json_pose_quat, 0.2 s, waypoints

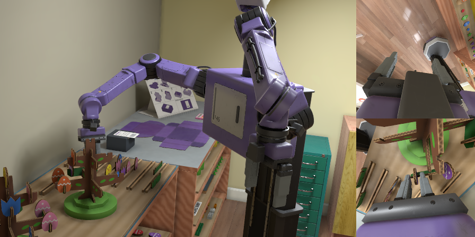R 492 -346 933, -1 22 -98, 100 2 0, 24. L 333 483 1149, 0 0 -100, 0 -100 0, 94. Base. Camera 922 1194 1560, -44 -86 -27, -90 44 6
{"right": {"position": [0.492, -0.346, 0.933], "rotation": [0.079, -0.694, -0.711, -0.076], "gripper": 0.024}, "left": {"position": [0.333, 0.483, 1.149], "rotation": [0.000, -1.000, 0.000, 0.000], "gripper": 0.094}, "base": [0.000, 0.000, 0.000]}

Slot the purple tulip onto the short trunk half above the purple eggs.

{"right": {"position": [0.490, -0.346, 0.955], "rotation": [0.078, -0.699, -0.707, -0.074]}}
